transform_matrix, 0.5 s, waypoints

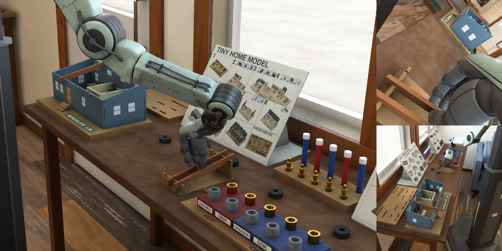R 497 181 38, 4 20 -98, -88 48 6, 4, tips 20 44 148, 31 67 150, 8 67 149, -13 49 78. Base. Camera 1100 -1196 721, -39 85 -36, 91 42 2
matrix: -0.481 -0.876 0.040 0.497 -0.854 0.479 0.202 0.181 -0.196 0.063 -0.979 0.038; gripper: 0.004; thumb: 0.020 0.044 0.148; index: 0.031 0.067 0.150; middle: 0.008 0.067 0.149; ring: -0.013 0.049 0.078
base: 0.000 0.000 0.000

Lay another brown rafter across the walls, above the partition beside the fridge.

matrix: -0.481 -0.876 0.040 0.497 -0.854 0.479 0.202 0.181 -0.196 0.063 -0.979 0.056; gripper: 0.000; thumb: 0.021 0.058 0.144; index: 0.029 0.060 0.147; middle: 0.008 0.061 0.146; ring: -0.013 0.049 0.072
base: 0.000 0.000 0.001
